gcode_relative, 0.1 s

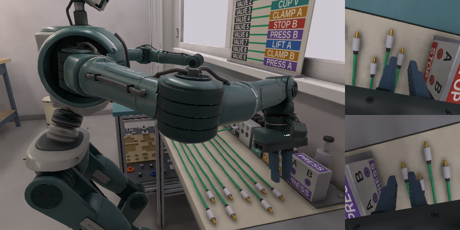R 496 -375 861, 5 -21 -98, -100 0 -5, 20. L 491 301 860, 5 20 -98, 100 -1 5, 20. Base. Camera 140 -765 1184, 20 92 -34, 98 -22 0

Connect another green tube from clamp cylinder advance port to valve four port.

T1 G91 G1 X0.4 Y0.3 Z-0.3 A0.1 B0.1 C-0.3 S19.8
